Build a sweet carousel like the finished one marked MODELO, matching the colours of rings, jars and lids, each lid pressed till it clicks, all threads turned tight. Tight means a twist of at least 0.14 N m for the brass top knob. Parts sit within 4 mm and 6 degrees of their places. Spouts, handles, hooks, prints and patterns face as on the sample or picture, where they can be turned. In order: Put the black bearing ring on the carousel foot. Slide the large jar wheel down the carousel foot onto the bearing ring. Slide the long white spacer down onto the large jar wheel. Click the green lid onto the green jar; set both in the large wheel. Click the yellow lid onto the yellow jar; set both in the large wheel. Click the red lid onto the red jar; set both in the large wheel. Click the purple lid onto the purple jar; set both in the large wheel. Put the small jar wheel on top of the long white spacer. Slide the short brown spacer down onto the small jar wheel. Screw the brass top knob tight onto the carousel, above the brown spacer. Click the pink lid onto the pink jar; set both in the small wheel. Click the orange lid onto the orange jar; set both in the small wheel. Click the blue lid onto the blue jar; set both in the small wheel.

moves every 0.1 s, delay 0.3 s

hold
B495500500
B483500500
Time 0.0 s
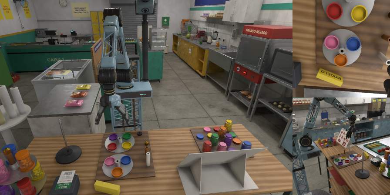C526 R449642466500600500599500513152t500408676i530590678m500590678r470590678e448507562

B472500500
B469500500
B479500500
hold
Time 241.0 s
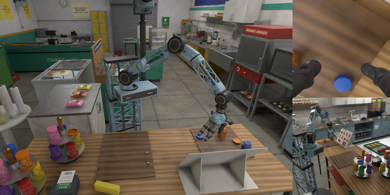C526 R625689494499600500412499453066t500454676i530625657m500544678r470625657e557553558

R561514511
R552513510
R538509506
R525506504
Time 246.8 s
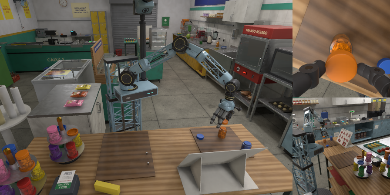C526 R647680521500600500412500453047t500463675i530598675m500534678r470599675e566555582

R502514496
R502523495
R501526496
R500523498
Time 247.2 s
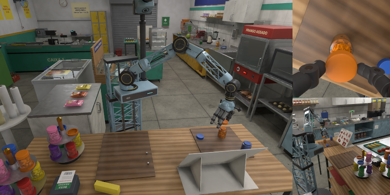C526 R648683520500600500412500453047t500463675i530598675m500534678r470596676e567557581

R500518500
R500515501
R499515501
R500514500
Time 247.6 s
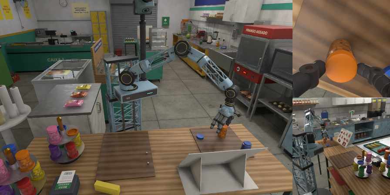C526 R648691519500600500412500453047t500463675i530598675m500534678r470595676e570561579

R499516499
hold
R500512500
hold
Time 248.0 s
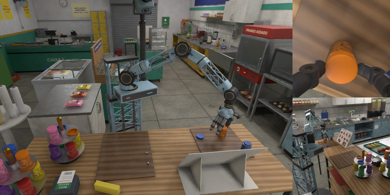C526 R648695519500600499412500453046t500464675i530598675m500533676r470595676e571564579

hold
R499503500t500521494m500468490
R498494500t500519495m500471492
R494483499t500518496m500473493
R485472497500499500500t500516496m500475493
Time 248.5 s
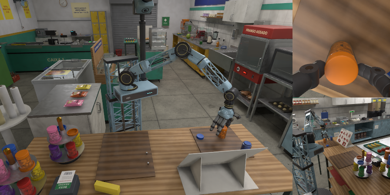C526 R648695519500600499412500453046t500464675i530598675m500534676r470595676e571564579

R468467494500498500500m500475493
R451470492500497500500t500515497m500476494
R439475490500496500500m500477494
R433478489500495500500t500514497
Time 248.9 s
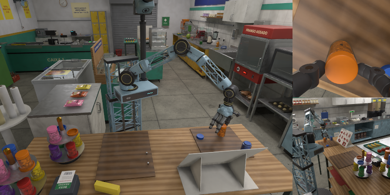C526 R642687518500600499412500452047t500464675i530598675m500534677r470595676e566555580

R430482488500493501500m500478494
R430485488500492501500
R430486489500491501500
R430487488501491501500
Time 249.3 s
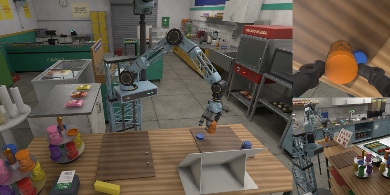C526 R620679515501600499415500447047t500464676i530598675m500534677r470595676e555541579

R429488488501490501500
R430488488500490501500
R430488489500490501500
R430487489500490501500
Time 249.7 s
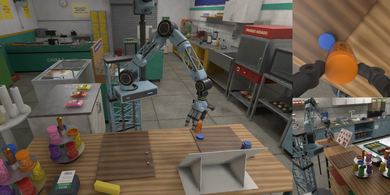C526 R588673509501600500424500435047t500464676i530598675m500534677r470595676e535524574

R430488488500490501500
R430487488500490501500
R430487489500490501500
R431486489501490501500
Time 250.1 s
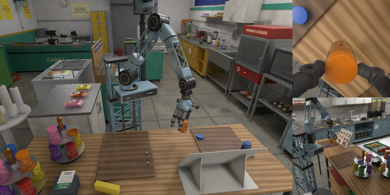C526 R563669506501600499432500426047t500464676i530598675m500534677r470595676e522516572

R431486489501490501500
R431486489500490501500
R430486489500490501500
R430486488500490501500
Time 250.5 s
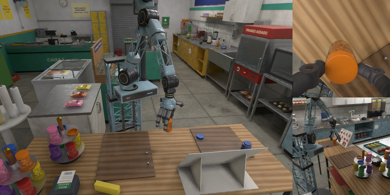C526 R531664501501600500445500416047t500464676i530598675m500534677r470595676e501507571

R430486488500490501500
R431486489500490501500
R430485489500490501500
R430485488500490501500
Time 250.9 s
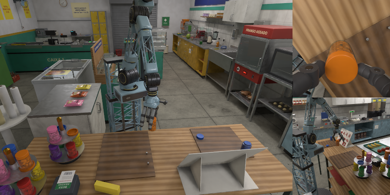C526 R503658497501600499458500409047t500464676i530598675m500534677r470595676e486503572

R430486488500490501500
R431486489500490501500
R431485489500490501500
R431485489500490501500e489500494
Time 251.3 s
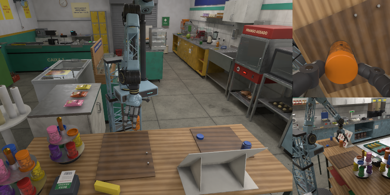C526 R475653493501600499472500404047t500464676i530598675m500534677r470595676e475501574

R430486488500490501500
R431487488500490501500
R430487489500490501500
R430486489500491501500
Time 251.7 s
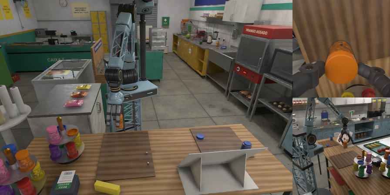C526 R447647489501600499486499401047t500464676i530598675m500534677r470595676e469500572

R430486489500492501500
R431487488500494501500
R431487489500495501500
R432487490500496501500
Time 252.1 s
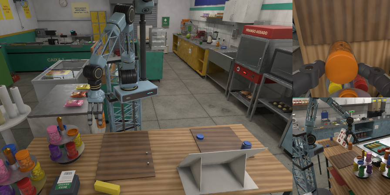C526 R422642485501600500497500400047t500464676i530598675m500534677r470595676e465502567

R438488491
R446491492500499501500
R460493493
R474495495
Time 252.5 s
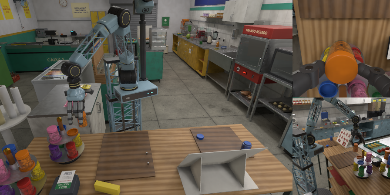C526 R394637481501600500504500400047t500464676i530598675m500534677r470595676e458505557

R488497498
hold
hold
hold
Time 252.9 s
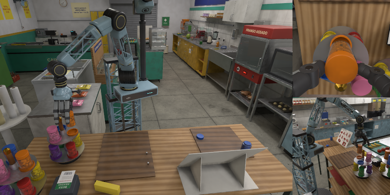C526 R379635479500600500505500400047t500464676i530598675m500534677r470595676e452509549

hold
hold
R501499500
hold
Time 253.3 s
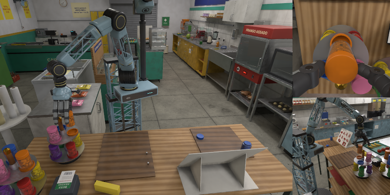C526 R379635479500600500505500400047t500464676i530598675m500534677r470595676e452509549

hold
hold
R500509500
R500519500
R500528499
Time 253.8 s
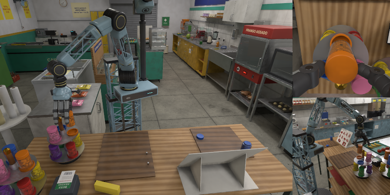C526 R379635479500600500505500400047t500464676i530598675m500534677r470595676e452509549

R500529499
R500524501
R501517501
R501512500
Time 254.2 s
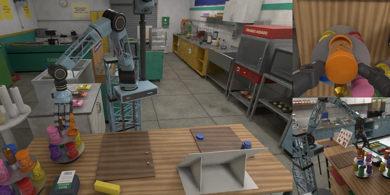C526 R379641478500600500505500400047t500464676i530598675m500534677r470595676e451511545

R501510500
R500506500
hold
R500500501
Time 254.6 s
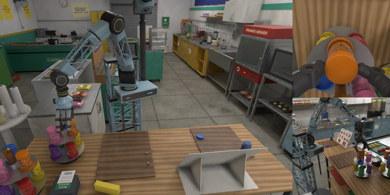C526 R379650478500600500505500400047t500464676i530598675m500534677r470595676e449514541

hold
Rt500513497
hold
Rt500507499m500489498
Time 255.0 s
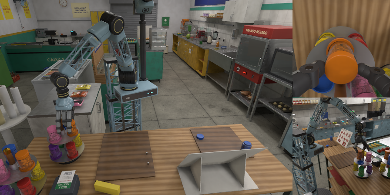C526 R379651478500600500505500400047t500464676i530598675m500534677r470595676e449514541

Rt500501500m500499500
R500499500t500499500m500501500
R500498500
R500495500t500499500m500500499
R500489500t500499500e505497504
R505487501t500495500i500502499m500504500r500502499e507495507
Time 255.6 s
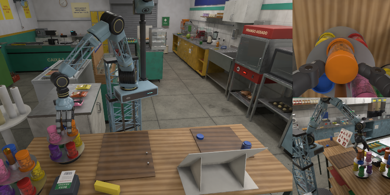C526 R379651478500600500505500400051t500462676i530598675m500537678r470595676e449514541

R514491502t500491499i500514492m500508500r500515491e509494510
R528499505t500493500i500515491m500507501r500521488e513492513
R542504508500499500500i500514491r500522486e518490517
R556509510i500507495r500516489
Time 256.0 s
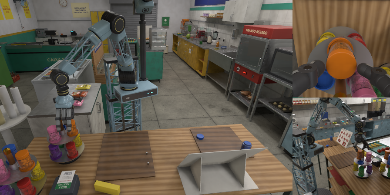C526 R380647479500600500505500400055t500460676i530599675m500538677r470596676e450513542

R565511512i500513489
R569514512i500511491r500505496
R569515512r500504496
R569515513500498500500
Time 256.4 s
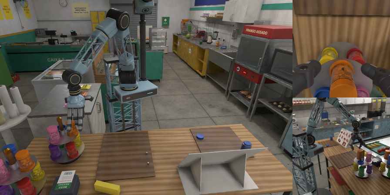C526 R402650482499600499506500400066t500454676i530615665m500544678r470620661e459508551

R570515513500497500500i500503497r500502498
R570515513500495500500i500502498
R569515512500493501500r500503497
R569516512500492501500i500503497r500505496
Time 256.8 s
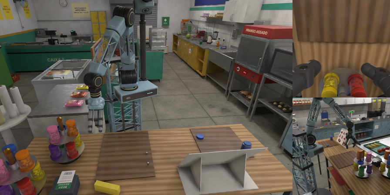C526 R430656487499600499508499400066t500454676i530623658m500544678r470621660e468504559

R569516513500491501500
R569516513500491501500r500504496
R569516512500491501500i500504496r500501499e528503502
R570517512500491500500
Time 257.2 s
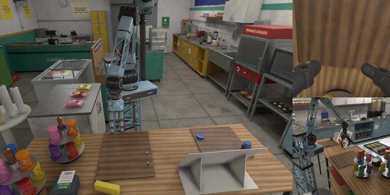C526 R454662491497600499516500401066t500454676i530622659m500544678r470623659e474504563

R570517512499491500500
R568517512499491501500
R568517513499491501500
R569517512500490501500
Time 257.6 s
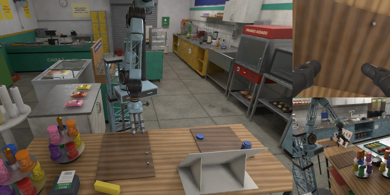C526 R486670496495600498530500405066t500454676i530622659m500544678r470625657e488505563

R569517512500490500500
R569518512499491500500
R568518512499491500500
R569519512499491501500
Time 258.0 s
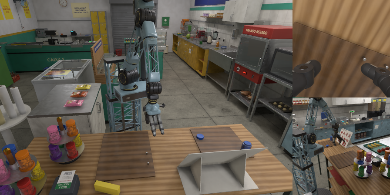C526 R514677501492600497543500410066t500454676i530622659m500544678r470625657e503510563

R568518512499491501500e544520507
R569519513499491500500e544522509
R569518513499491500500
R568518512499491500500
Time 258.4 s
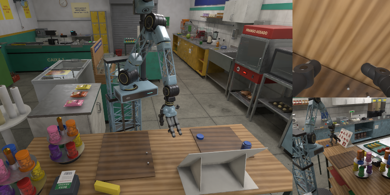C526 R542684506491599494554500416066t500454676i530622659m500544678r470625657e521518564

R568517511499491500500
R568517512499493500500
R569517513499495500500
R565516513499496500500
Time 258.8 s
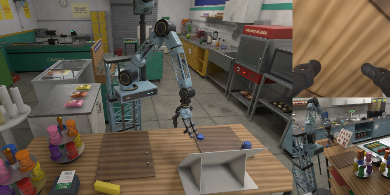C526 R566691510490599492563500422066t500454676i530622659m500544678r470625657e534525567

R558514511
R546510508
R532506505
R518503503
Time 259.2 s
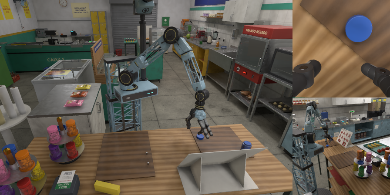C526 R594698515490599491568500427066t500454676i530622659m500544678r470625657e549536572

R507501501
hold
hold
R499500500
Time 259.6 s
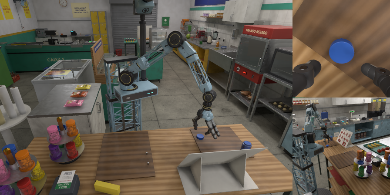C526 R606700517490599490568500427066t500454676i530622659m500544678r470625657e556543573

hold
hold
hold
R499500500
hold
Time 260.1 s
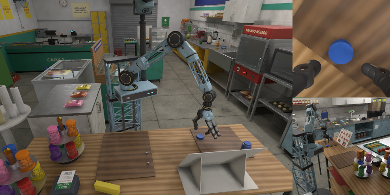C526 R606700517491599490568499427066t500454676i530622659m500544678r470625657e556543573

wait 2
R500508500
R500517500
R500527500
R500528500
R499522500
R499513499
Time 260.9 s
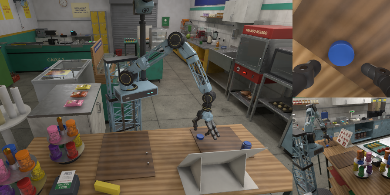C526 R606705517490599490568500427066t500454676i530622659m500544678r470625657e559547572

R500505499
hold
hold
hold
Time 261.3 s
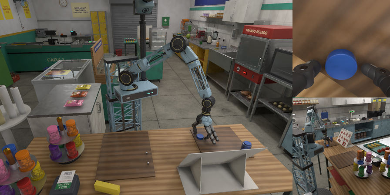C526 R606712517490599490568500427066t500454676i530622659m500544678r470625657e561551571

R499499500t500504500i500503498m500496500
Rt500505500m500495500
R499499501t500505500m500495500
Rt500505500m500495500
Rt500505500m500495500
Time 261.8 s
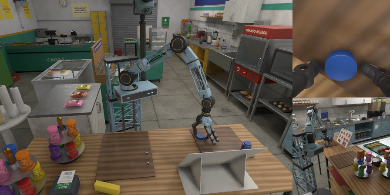C526 R606713517491599490568499427062t500456676i530623658m500542678r470625657e561551570

Rt500505500m500495500
Rt500505500m500495500
R500499500t500504499m500494499
R500492500500499500500t500512497i500494505m500480495r500495504
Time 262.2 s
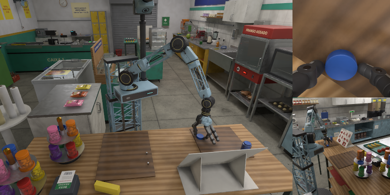C526 R605712517491599490568499427052t500461676i530624657m500537678r470625657e561551571

R501484499500498500500t500520494i500493506m500468489r500493506
R507474495500496500500t500523493i500493506m500464487r500493506
R515469489500492500500t500524493i500492506m500464487r500492506
R528468481500483500500i500492506r500492506
R538469474500475500500i500492506r500492506e495500487
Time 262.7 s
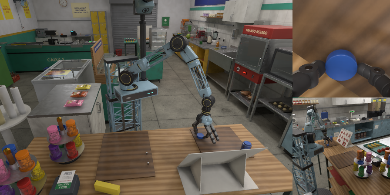C526 R606708517491599490570499428048t500463676i530620661m500534678r470620661e559548571

R547472470500469500500i500492505r500492505e499508481
R551477468500467500500i500492505r500492505e502514476
R554481468500466500500i500492505r500492505
R555485467500466499500i500492505r500492505
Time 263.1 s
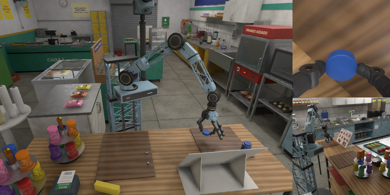C526 R616697510493599488583499444048t500463675i530612667m500534678r470612667e556546568

R556487467500466499500
R555489467500466499500
R552490469500469499500
R547491471500473498500
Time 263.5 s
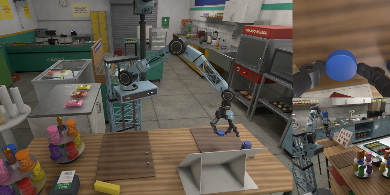C526 R640688496499599487600500494048t500463675i530601674m500534678r470602674e559558554

R541491475500479498500
R535492479499485499500
R531493482499490499500
R525494486
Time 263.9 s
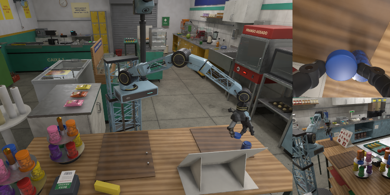C526 R660684484504599488594500535048t500463675i530599675m500534678r470599675e563576543

R517496489500498499500
R509497495
hold
hold
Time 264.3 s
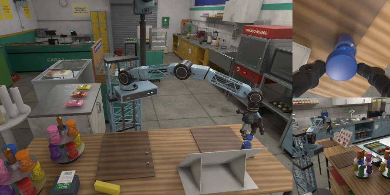C526 R672681477506599488588500547048t500463675i530599675m500534678r470599675e568595540

R500500500
hold
hold
R498506503499500499500
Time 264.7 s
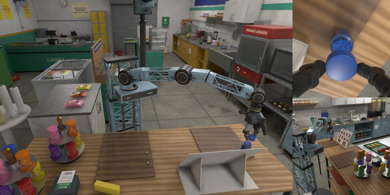C526 R673680476507599488588500547048t500463675i530599675m500534678r470599675e568597540

R497513505
R496521505499500498500
R498526504
R498524502
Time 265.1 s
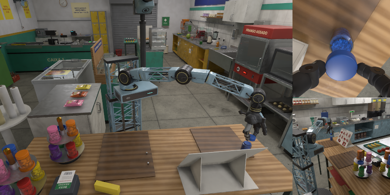C526 R673682477507599488588499547048t500463675i530599675m500534678r470599675e568594541

R499519501
R500515500
R500515500
R500514500
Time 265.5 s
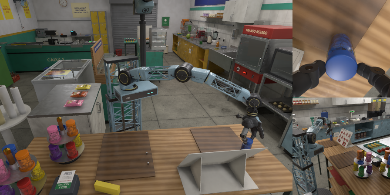C526 R672692478509599487588499547048t500463675i530599675m500534678r470599675e568594541

R500518500
R500516500
hold
hold
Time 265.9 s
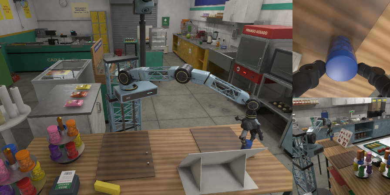C526 R672695478509599487588498547047t500464675i530599675m500534678r470599675e568596541

hold
R499504500t500520495m500469491r500500499
R498496500t500519495m500472492
R495491501t500517496m500474493
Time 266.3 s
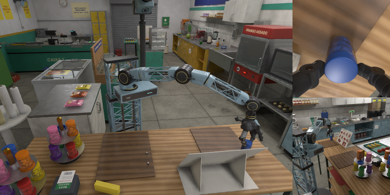C526 R672695478509599486588498547046t500464675i530599675m500533677r470599675e568596540

R489486501t500516496m500475493r500496501
R477484501m500476493
R466485501t500515496r500496502
R455487502t500515497m500477494
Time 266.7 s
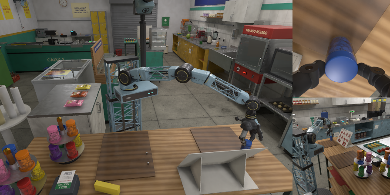C526 R671694478509599487588498547047t500464675i530599675m500534678r470599674e568594540

R449487502t500514497
R444487502m500478494
R438487503
R432487503e463448503
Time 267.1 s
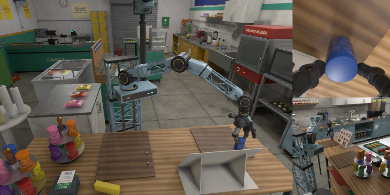C526 R657689478509599487588498547047t500463675i530599675m500534678r470595676e561575540

R428486503e461450504
R427486503e460454504
R427487503e459458504
R427488503
